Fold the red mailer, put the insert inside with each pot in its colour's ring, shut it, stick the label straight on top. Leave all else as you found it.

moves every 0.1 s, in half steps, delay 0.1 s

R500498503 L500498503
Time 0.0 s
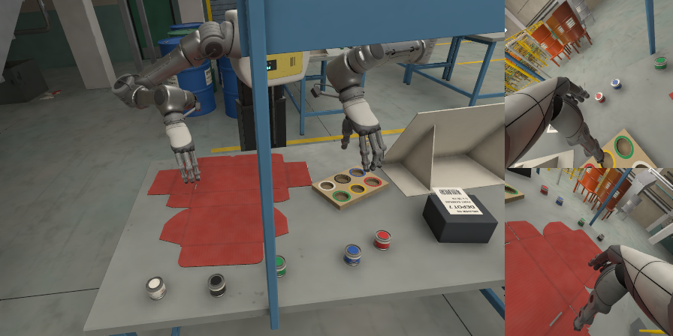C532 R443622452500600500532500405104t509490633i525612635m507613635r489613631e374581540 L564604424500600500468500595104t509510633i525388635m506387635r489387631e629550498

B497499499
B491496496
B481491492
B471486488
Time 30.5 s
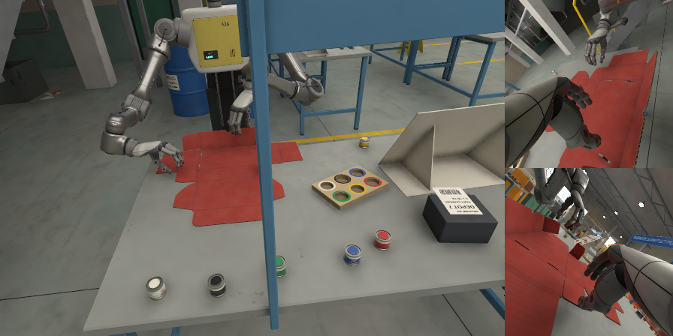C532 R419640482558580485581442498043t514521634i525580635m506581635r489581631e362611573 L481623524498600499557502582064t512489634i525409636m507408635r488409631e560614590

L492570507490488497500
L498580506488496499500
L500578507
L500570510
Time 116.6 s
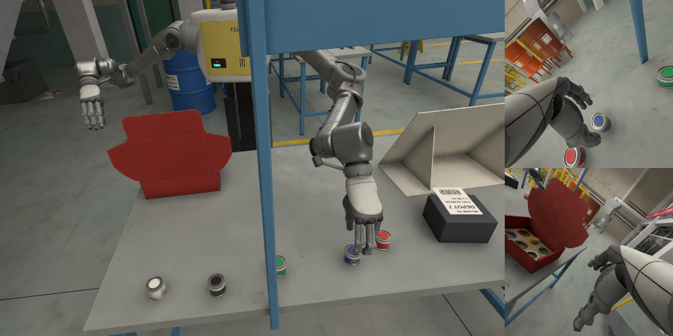C532 R354600506507597475527474407104t509490633i525610636m506612635r488613632e336587624 L553632376500600500492500600059t512487634i526411635m507411635r489457571e573573487

L496500502
hold
hold
hold
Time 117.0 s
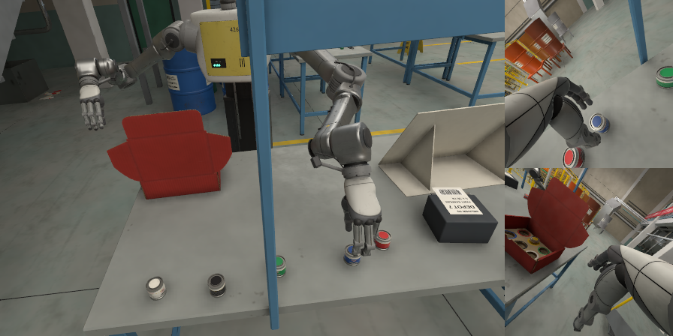C532 R354600506507597475527474407104t509490633i525610636m506612635r488613632e336587624 L552632376500600500492500600059t512487634i526411635m507411635r489457571e572574487

L501522496t501496500i500503500m500503500
L502546491t501493500i500507500m500507500
L499550494t502490500i500510500m500510500e466514489
L500536500t502489500i500511500m500511500
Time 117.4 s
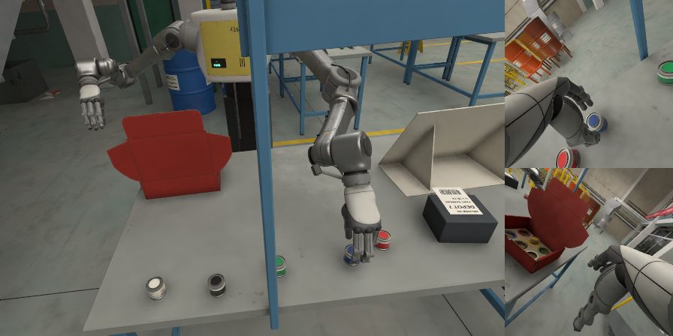C532 R354600506507597475527474407104t509490633i525610636m506612635r488613632e336587624 L552639375500600501492499600050t513482634i526416635m507416636r489457571e568575486

L502516501t502490500i500510500
Lt500496499i500502500m500503499
L500498503t500491498i499503499m500505498r500500497
L500500503t501484496i499506498m499508497
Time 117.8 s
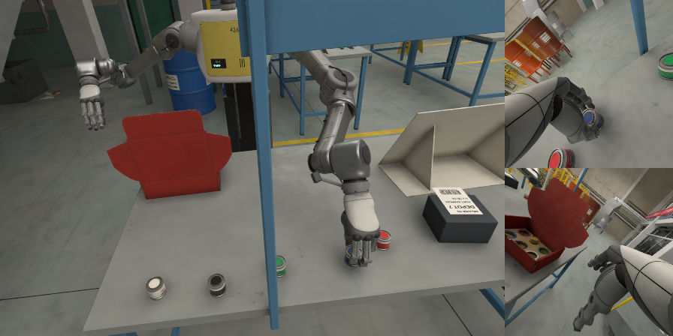C532 R354600506507597475527474407104t509490633i525610636m506612635r488613632e336587624 L552642374500600500492500600035t514475634i526425635m507423636r489457571e566577486

Lt501484496m499509497r500500497
Lt501483496i499508498m500511497r500500497
Lt500489498i499505499m500508498r500500497
Lt500489498r500500497
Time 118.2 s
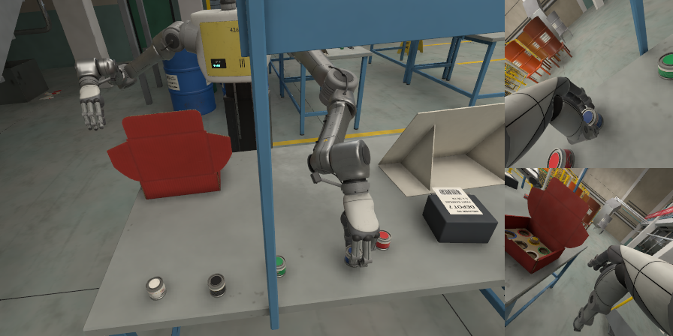C532 R354600506507597475527474407104t509490633i525610636m506612635r488613632e336587624 L552643374500600500492500600032t515473634i525426635m507424635r489456567e566577486

Lt500489498r500499497
Lt500488497r500499497
L502498504t500488497r500499497
L504496505t500488497
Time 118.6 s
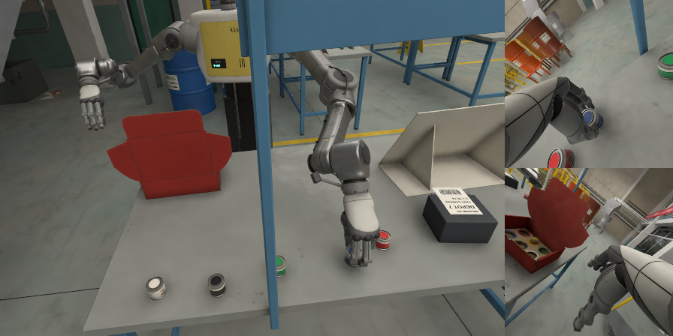C532 R354600506507597475527474407104t509490633i525610636m506612635r488613632e336587624 L552642374500600500492500600033t515474634i525426635m506424635r489455563e566577486

Lt500489497r500499498
Lt500489498
Lt499488498r499498499
Lt499488498
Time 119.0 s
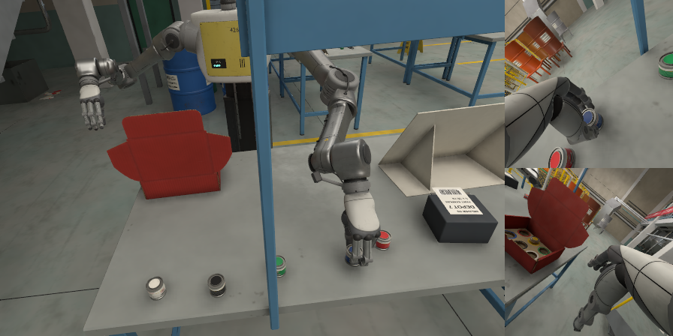C532 R354600506507597475527474407104t509490633i525610636m506612635r488613632e336587624 L552642375500600500492500600033t515474634i525426635m506424635r489454560e567577486

L495476506t499488497
L491436513500504500500t499488497
L479416532501510498500t499487497
L462428559503514500500t499485496i500505499m500509497
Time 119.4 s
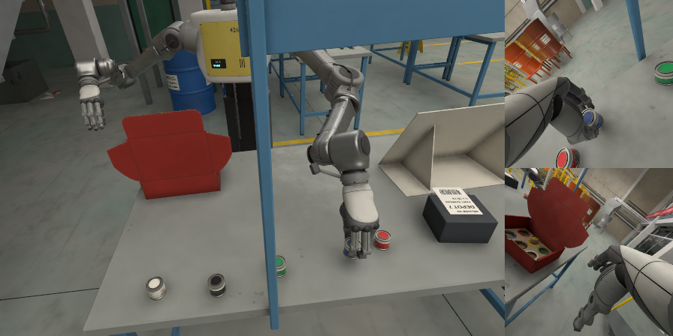C532 R354600506507597475527474407104t509490633i525610636m506612635r488613632e336587624 L551634376500600500494500600033t515474634i525426635m506424635r488453560e571575487

L449446576506516499500t499483496i500506499m500510497
L447454582507518500500t499483496i499507499
L446456584507518500500t499483496e543478522
L447456585507518500500t499483496e539476518
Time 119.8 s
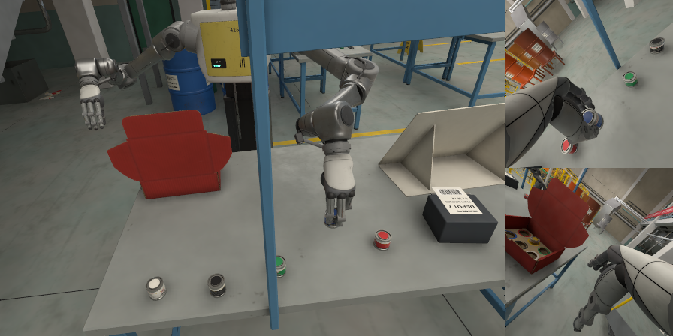C532 R354600506507597475527474407104t509490633i525610636m506612635r488613632e336587624 L540623392502600502505498600032t515474634i526426635m506424635r488453560e584571493

L446454584508518499500t499483496e529476514
L446454584508516499500t499483496e523476509
L446454584506516499500t499483496
L444456583506516499500t499483496
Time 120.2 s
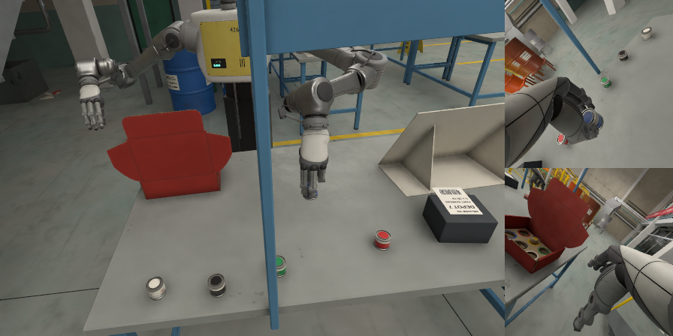C532 R354600506507597475527474407104t509490633i525610636m506612635r488613632e336587624 L529613409504600505517494598032t515474634i525426635m506424635r488453560e592566497

L444454583508516499500t499483496
L442454582508516499500t499483496
L442454579507516500500t498483496
L437454578506516499500t498483496
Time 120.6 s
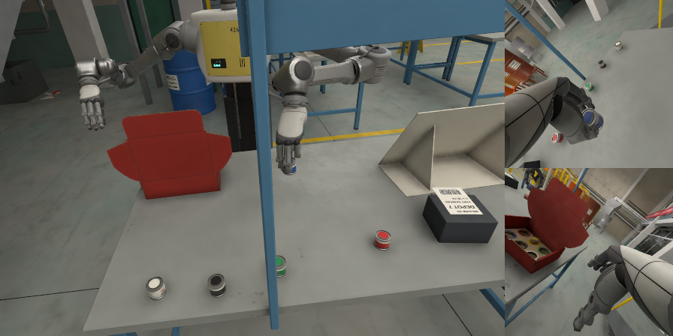C532 R354600506507597475527474407104t509490633i525610636m506612635r488613632e336587624 L517604427506600508528491595032t515474634i525426635m506424635r488453560e594563498

L436456580507516498500t498483496
L435460579507516498500t498483496
L431460576506516499500t498483496
L428462574506514499500t498483496
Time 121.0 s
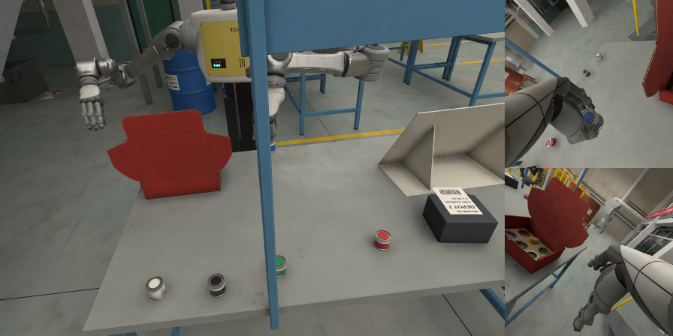C532 R354600506507597475527474407104t509490633i525610636m506612635r488613632e336587624 L503596443508599510539488591032t515474634i525426635m506424635r488453560e592560495

L425466574506514499500t498483496
L422470572507516498500t498483496e445486460
L421474571507516498500t498483496
L417480568506514499500t498483496
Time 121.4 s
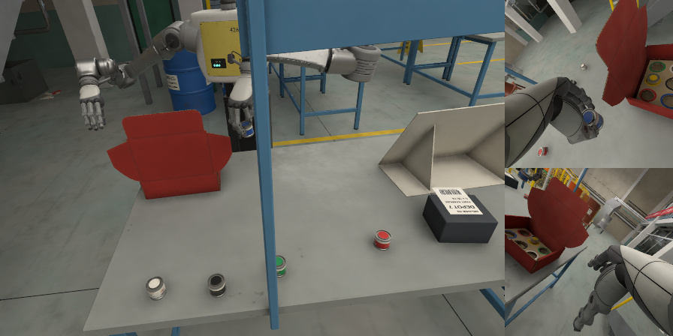C532 R354600506507597475527474407104t509490633i525610636m506612635r488613632e336587624 L488589458510599512548484586032t515474634i525426635m506424635r488453560e582558488

L414488566506512499500t498483496
L414496563506514499500t497483495
L413508558504514501500t497483495
L414522553504512501500t497483496
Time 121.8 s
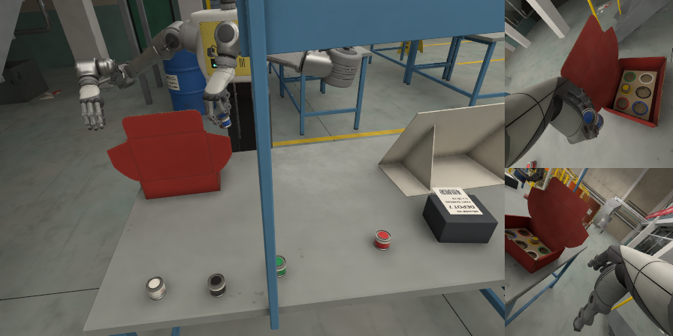C532 R354600506507597475527474407104t509490633i525610636m506612635r488613632e336587624 L469587472513598514556481580032t515473634i525426635m506424635r488453560e565558480

L417538546506512499500t497484496
L422554539503512500500t497484496
L436572530503512500500t497483496
L452586522503512500500t497483496
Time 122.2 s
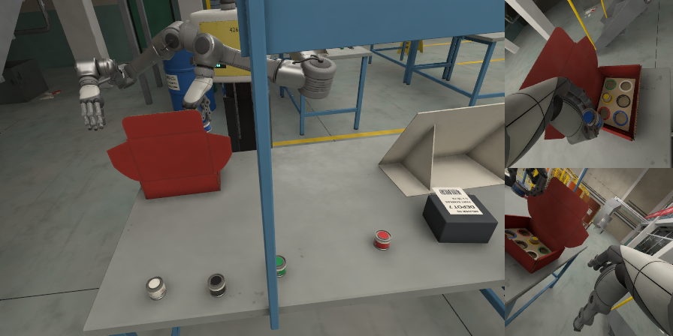C532 R354600506507597475527474407104t509490633i525610636m506612635r488613632e336587624 L451597481516597516563478574032t515474634i525427635m506424635r488453560e547564476

L468594513503512502500t497483496
L481598509503510502500t497483496
L492574504t497483496
L500536503t497483495
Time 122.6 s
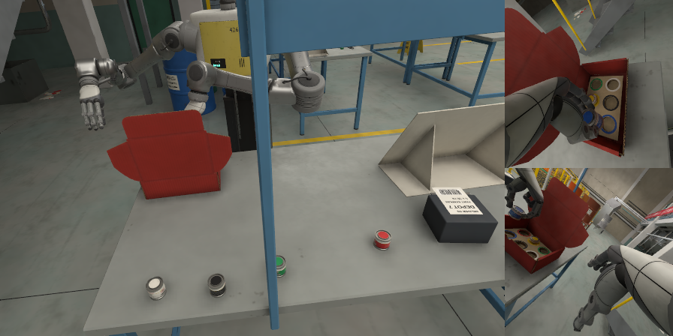C532 R354600506507597475527474407104t509490633i525610636m506612635r488613632e336587624 L444617484518597518568475569032t515474634i525426635m506424635r488453560e541576479

L503510502499500502500t496483495
Lt496489497i500504499m501507498
L503498500t495489498
Lt495489498
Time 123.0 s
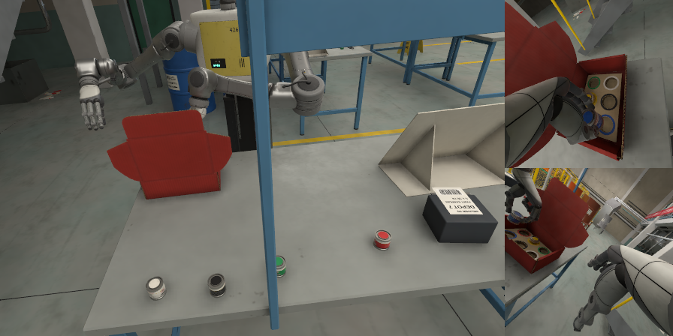C532 R354600506507597475527474407104t509490633i525610636m506612635r488613632e336587624 L444619484517597517569476569033t515474634i526427635m507424635r488453560e541579481

Lt495489497
L504498498t496488497i499503499
Lt496488497
Lt496488497
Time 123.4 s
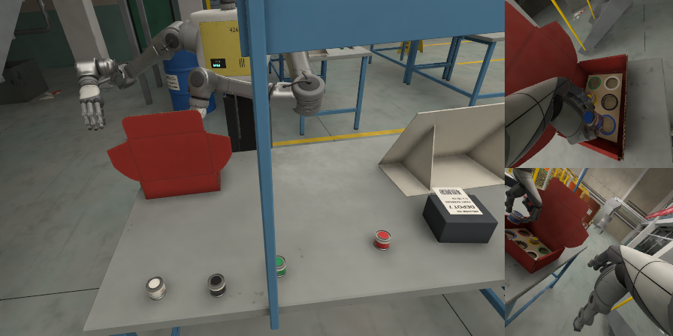C532 R354600506507597475527474407104t509490633i525610636m506612635r488613632e336587624 L444619483517597517569476569033t515474634i526427635m507424635r488453560e541579481

Lt496488497
Lt496489497
L503504502t496489497i499504499
L505536506t496489497
L507568510t496489497
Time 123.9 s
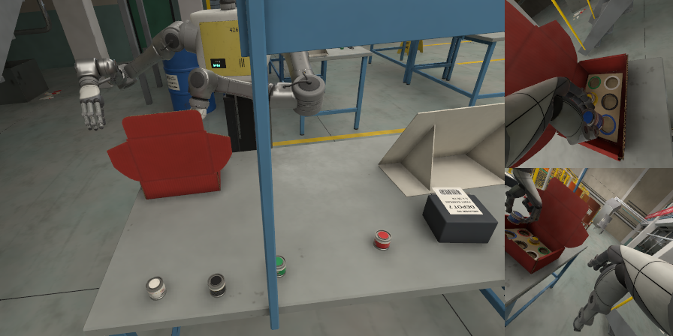C532 R354600506507597475527474407104t509490633i525610636m506612635r488613632e336587624 L444621483517597517569476569033t515474634i526426635m507424635r488453560e541579481

L508578509t496487497e510538520
L505568506t496486497i499505499m499509498
L500540500t496484496i499506499m499509497
L495516496499498502500t496483496m500510497
